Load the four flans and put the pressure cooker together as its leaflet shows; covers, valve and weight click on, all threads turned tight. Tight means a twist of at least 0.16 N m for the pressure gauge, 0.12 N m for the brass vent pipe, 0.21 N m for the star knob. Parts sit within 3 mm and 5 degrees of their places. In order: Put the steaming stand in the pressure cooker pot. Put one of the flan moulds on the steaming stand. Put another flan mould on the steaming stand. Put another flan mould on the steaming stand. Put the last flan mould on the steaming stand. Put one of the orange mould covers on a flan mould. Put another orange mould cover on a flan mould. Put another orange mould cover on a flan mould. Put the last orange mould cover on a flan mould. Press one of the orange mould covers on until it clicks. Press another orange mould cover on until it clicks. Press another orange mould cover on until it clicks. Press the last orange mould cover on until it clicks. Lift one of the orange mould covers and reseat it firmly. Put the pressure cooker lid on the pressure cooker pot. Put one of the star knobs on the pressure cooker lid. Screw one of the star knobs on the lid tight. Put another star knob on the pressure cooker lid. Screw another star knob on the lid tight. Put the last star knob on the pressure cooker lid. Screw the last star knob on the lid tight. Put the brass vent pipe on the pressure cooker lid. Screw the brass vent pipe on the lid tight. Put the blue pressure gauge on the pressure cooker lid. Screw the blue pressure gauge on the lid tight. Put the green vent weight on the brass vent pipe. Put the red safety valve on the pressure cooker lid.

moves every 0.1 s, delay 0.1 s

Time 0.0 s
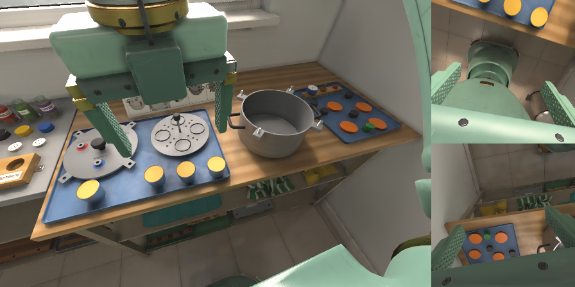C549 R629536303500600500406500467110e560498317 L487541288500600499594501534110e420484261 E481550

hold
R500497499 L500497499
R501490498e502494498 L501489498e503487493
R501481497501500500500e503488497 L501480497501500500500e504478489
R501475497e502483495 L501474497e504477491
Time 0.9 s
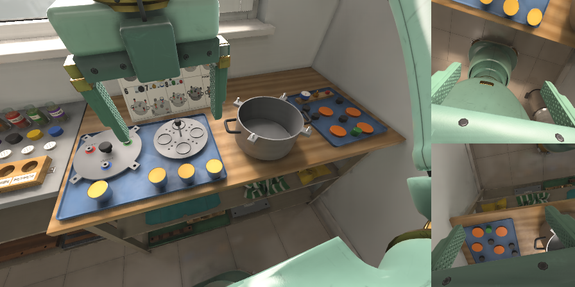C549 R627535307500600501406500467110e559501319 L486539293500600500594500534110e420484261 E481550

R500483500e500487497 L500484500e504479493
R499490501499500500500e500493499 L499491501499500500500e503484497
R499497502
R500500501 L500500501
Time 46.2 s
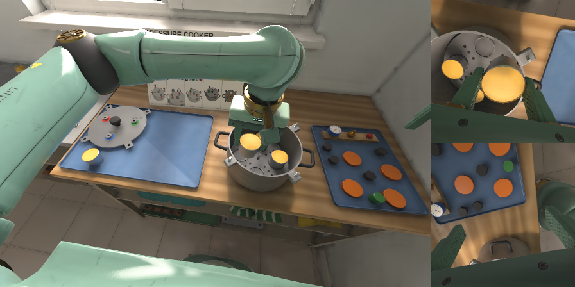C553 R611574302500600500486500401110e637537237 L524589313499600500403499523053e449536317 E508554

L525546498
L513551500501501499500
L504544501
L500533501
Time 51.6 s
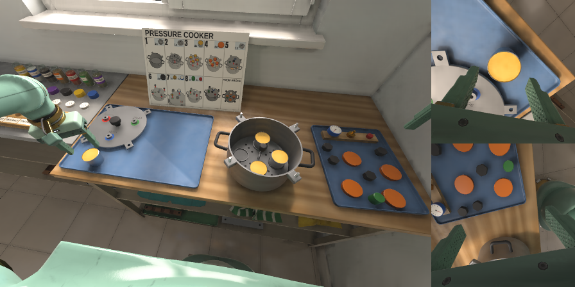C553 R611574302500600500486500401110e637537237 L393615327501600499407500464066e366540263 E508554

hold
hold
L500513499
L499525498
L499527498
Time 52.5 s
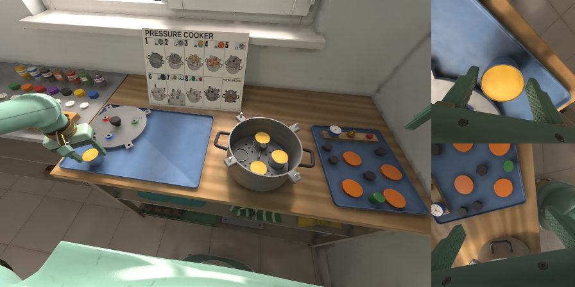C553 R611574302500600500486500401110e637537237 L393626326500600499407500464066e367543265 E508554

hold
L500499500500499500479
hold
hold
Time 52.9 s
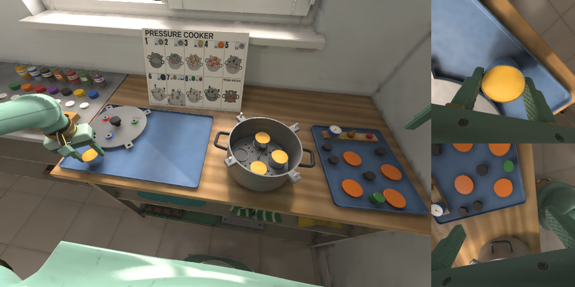C553 R611574302500600500486500401110e637537237 L393626327500600500407500463053e367543265 E508554

hold
L500497499
L500485499501500500490
L503471500
L516466499500496500500
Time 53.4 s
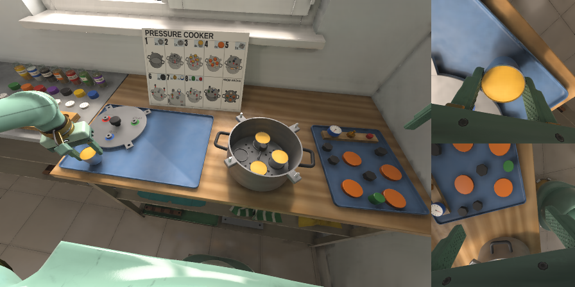C553 R611574302500600500486500401110e637537237 L393622326500600501407501463052e366542264 E508554

L532468500499492500500
L545476501499490500500
L552481501499490500500
L555485501499489499500e514503531
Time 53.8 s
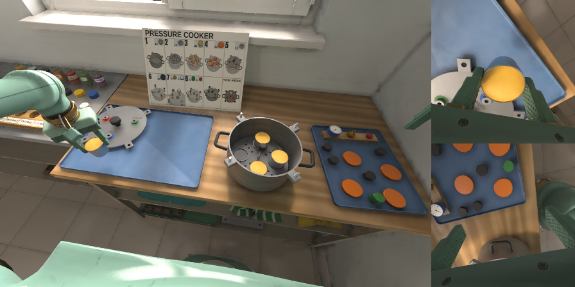C553 R611574302500600500486500401110e637537237 L408610327500600500412500452052e367541267 E508554

L556487501500489499500
L555489501500490500500
L556490501500489500500
L557490502500489499500
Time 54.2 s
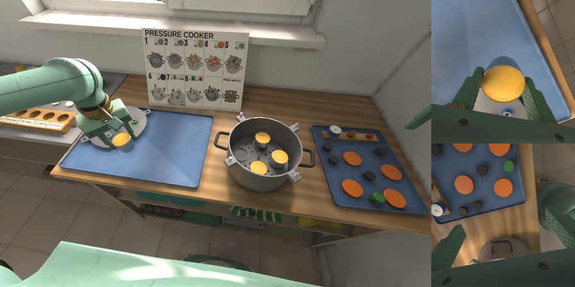C553 R611573302500600500486500401110e637537237 L432605328500600500421500439052e374543281 E508554

L555490502500489499500
L555490501499489499500
L556490501499489499500
L555490501500489500500
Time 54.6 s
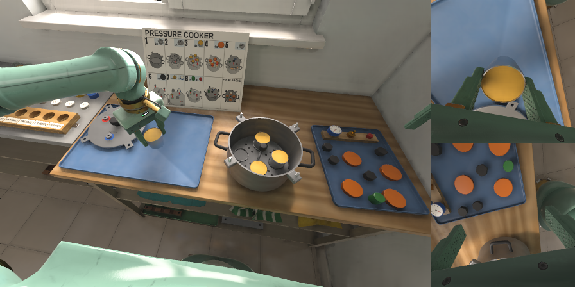C553 R611573302500600500486500401110e637537237 L457601329500600500432500426052e388543297 E508554

L555490501500489500500
L556489501500490499500
L556490501500490499500
L556490501500489499500
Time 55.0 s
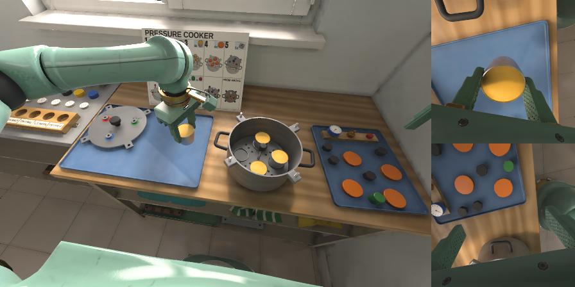C553 R611574302500600500486500401110e637537237 L481597330500600499445499417052e408540310 E508554

L555490501500489499500
L555490501501489499500
L555492501501489499500
L553503501500489499500
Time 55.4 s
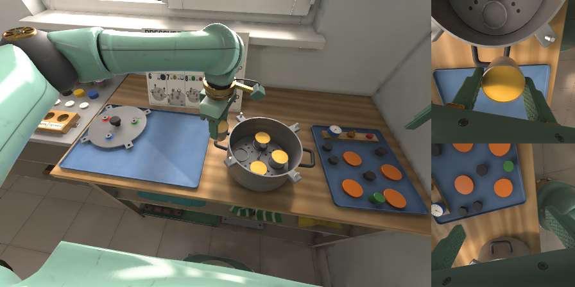C553 R611574302500600500486500401110e637537237 L505593331499600500460500408052e431535317 E508554

L548516502500490499500
L531534502500492499500
L513546501501494499500
L503543501
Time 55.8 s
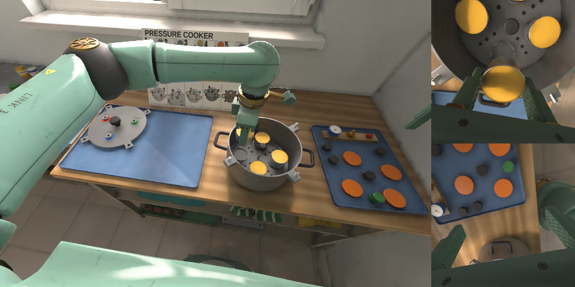C553 R611574302500600500486500401110e637537237 L522603331499600499473499404052e450538317 E508554

L499533501
L499517500
L499506500
hold
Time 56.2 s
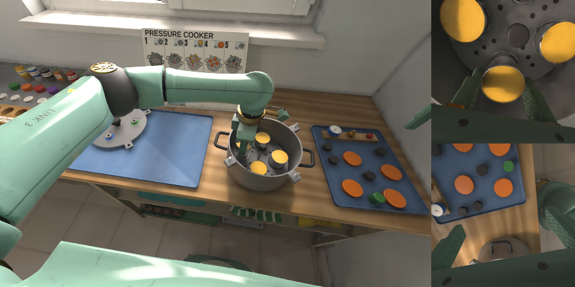C553 R611574302500600500486500401110e637537237 L523615331500600500474500403052e452547316 E508554

hold
hold
hold
L498507499
L497514498
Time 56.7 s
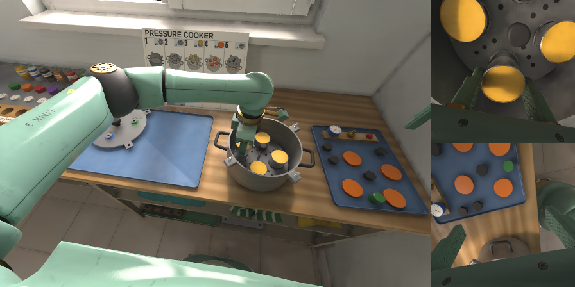C553 R611574302500600500486500401110e637537237 L523615331500600500474500403052e452548316 E508554

L497513498
L499509500
L500508500
L500507500
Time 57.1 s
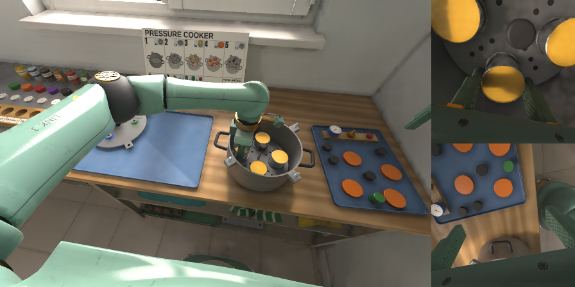C553 R611574302500600500486500401110e637537237 L522621331500600500474500403052e452551315 E508554

hold
L500501499
hold
hold
R500499500500500500461 L500501499500499500514
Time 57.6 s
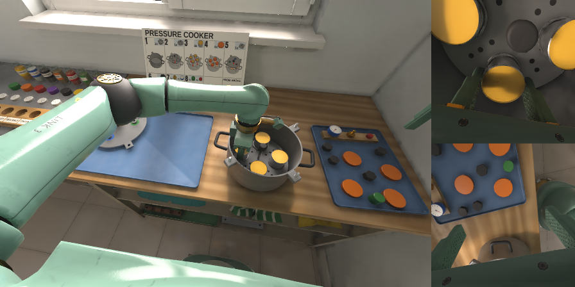C553 R611574302500600500486500401110e637537237 L522622331500600500474500403052e452552315 E508554

hold
hold
hold
R499507498 L499490500
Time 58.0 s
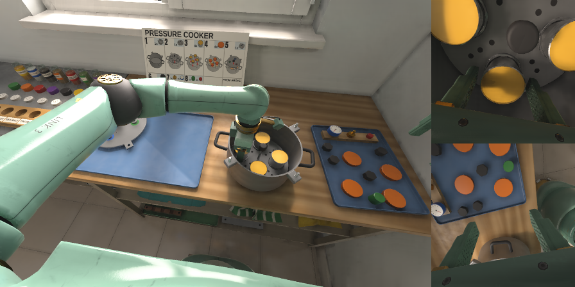C553 R611573302500600500486500401071e637537237 L522623331500600500475500403066e452552315 E508554

R497520497 L499474499
R496535496 L499458499
R496547496 L499450499
R497554496500501500500 L488451501499501500500
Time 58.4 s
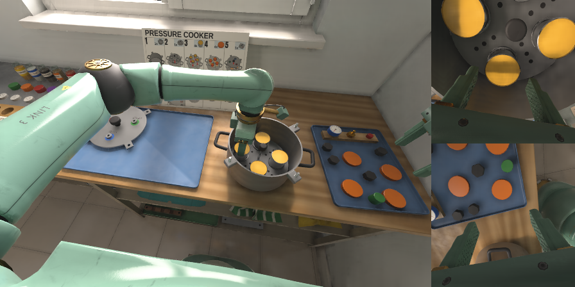C553 R610585301500600500487500401071e637539235 L522610331500600501475501403066e451546316 E508554

R498556497 L469459503
R497555498 L453468506
R498554499501501500500 L443475508
R499547499 L439480508
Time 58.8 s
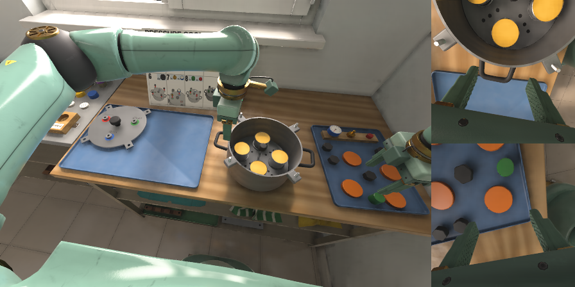C553 R609609300500600499486499401071e637545234 L507593333501600500474500403066e439535318 E508554

R500536499 L437482508500500501500
R500521500500500500500 L436484508
R500508500 L435486508
R500501500 L436490508
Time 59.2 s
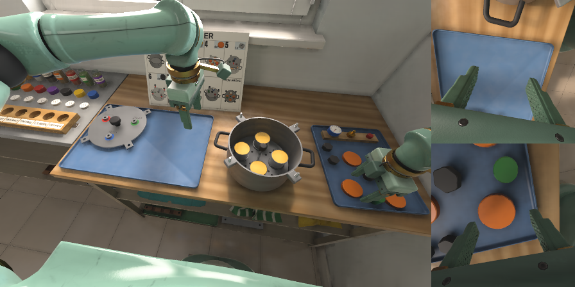C553 R609623300500600499485499401071e636550235 L481586337501600501474501403066e414530313 E508554

L437494508
L448503507
L465513504
L483514502
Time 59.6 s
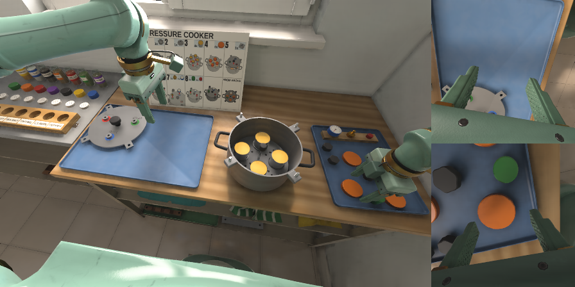C553 R610623300500600500485500401071e636551235 L457585340501600500474500403066e395531303 E508554

L494507501
hold
hold
R502508503 L500500499
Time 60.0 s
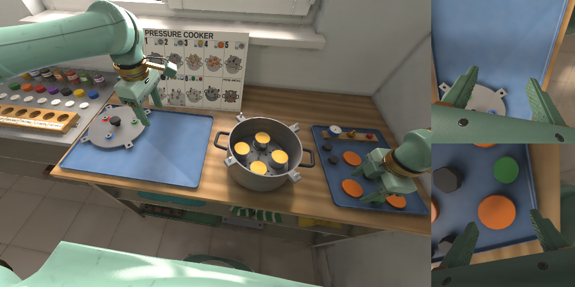C553 R609623300500600500485500401071e636551235 L454588340500600500474500403066e392533301 E508554

R503517507
R502521506
R501519502
R500511499
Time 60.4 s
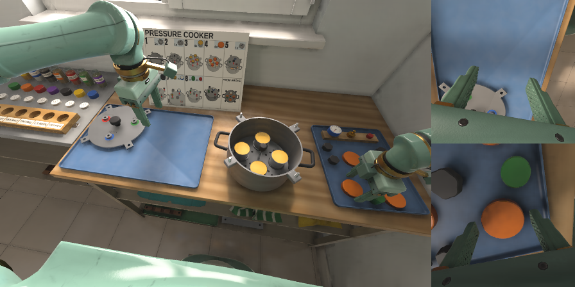C553 R611630302500600499485499401071e635554237 L454589340500600500474500403066e392533301 E508554

R500504499
hold
hold
R500500500500500500460
R500500499500500500460
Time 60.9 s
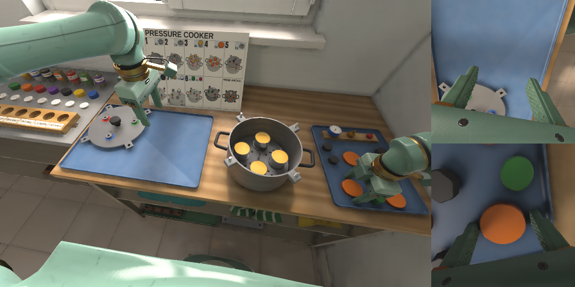C553 R611632302500600500485500401071e634555238 L454588340500600500474500403066e392533301 E508554

R500500499500500500460
R500500500500500500490
R500492500500500500490
R500477500500500500490
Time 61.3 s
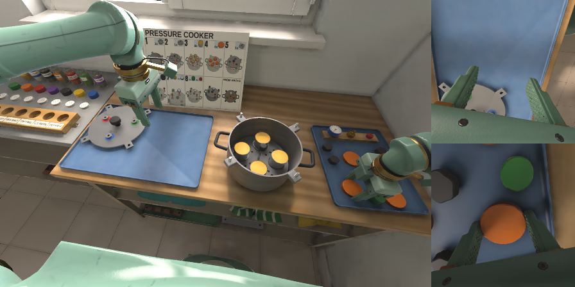C553 R611632302500600500485500401058e634555238 L454588340500600500474500403066e392533301 E508554

R495461501
R486451504500501500500
R474451508500502500500e499489514
R462459513e495495526
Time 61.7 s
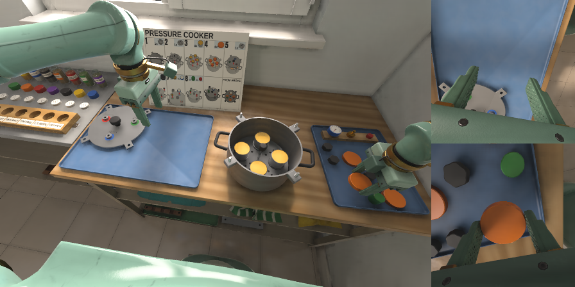C553 R608617303500600500485500401058e636550237 L454588340500600500474500403066e392533302 E508554

R452468517499502500500
R447477518
R444483519500501501500
R442487519500502501500
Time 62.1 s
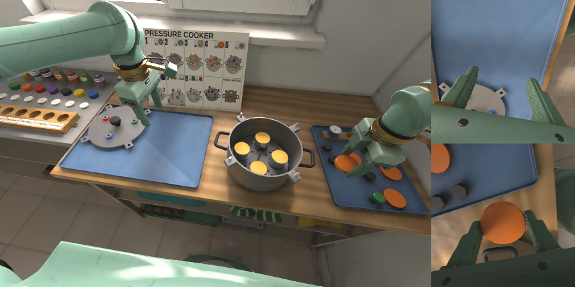C553 R589603310501600500482500402058e631550252 L454589340500600500474500403066e392533301 E508554

R442490519
R442492520500502500500
R442493520
R443493519500501501500
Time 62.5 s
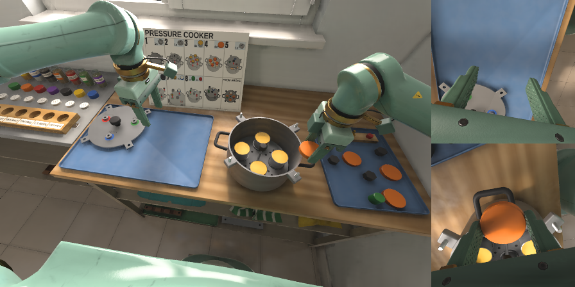C553 R564598318501600499479499402058e618553272 L454588340500600500474500403066e392533301 E508554

R442495519500502501500
R442500519e453496534
R445508519501502500500e454499527
R451519516501502501500e458505519
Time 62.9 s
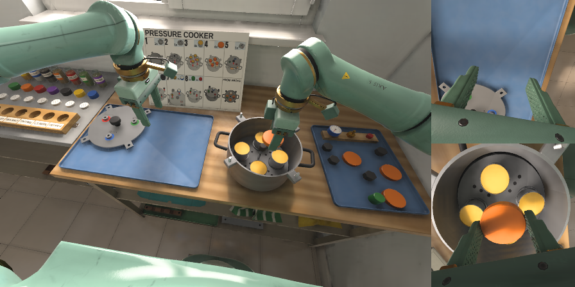C553 R539597327501600499476499403058e599552289 L454588340500600500474500403066e392533301 E508554

R464526511e469509511
R483528506e486512503
R496522501e497512498
R501510499
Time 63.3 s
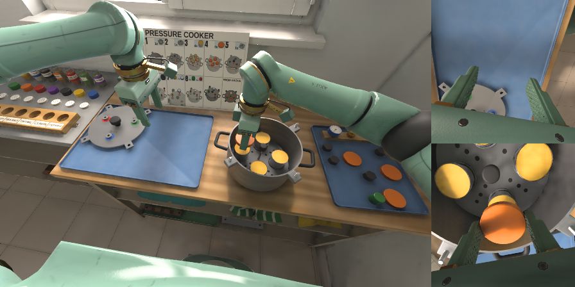C553 R524606332501600499475499403058e585555295 L454589340500600500474500403066e393533301 E508554

hold
hold
hold
R501509500
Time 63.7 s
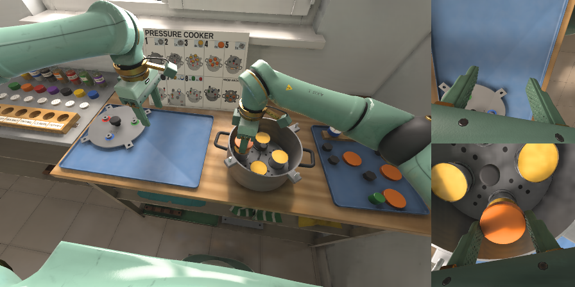C553 R524609332500600500475500403058e585557294 L454588340500600500474500403066e393533301 E508554

R501518500
R500518500
R500513500
R501507500
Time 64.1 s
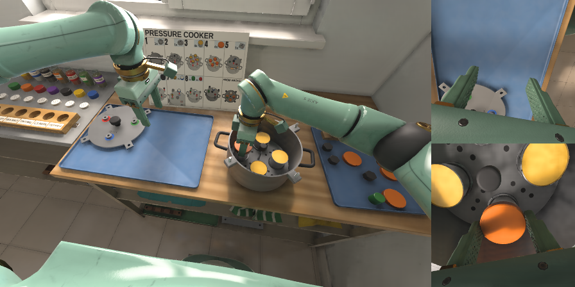C553 R524615332500600499475499403058e584560293 L454589340500600500474500403066e392533301 E508554

R502503500
R503504500
R502505500
R502506500501501499500
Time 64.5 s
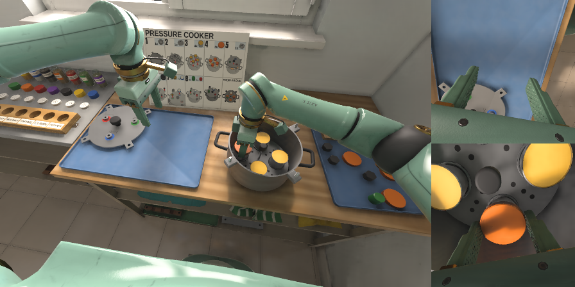C553 R524617333499600499475499403058e585561293 L454588340500600500474500403066e393533302 E508554

hold
hold
R502504500500500499513
hold
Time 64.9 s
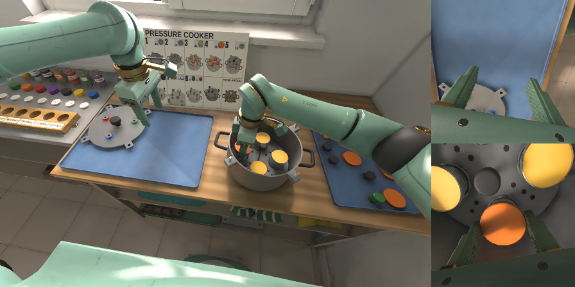C553 R524617332499600500474500403061e585562293 L454589340500600500474500403066e393533302 E508554

hold
hold
R499495500
R500482500
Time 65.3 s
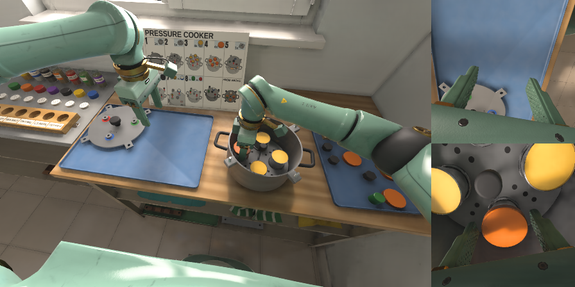C553 R524618332500600500474500403071e585562293 L454588340500600500474500403066e393533301 E508554

R501465500500499500500
R504451499500495500500
R509444499500490500500
R523447499500487500500
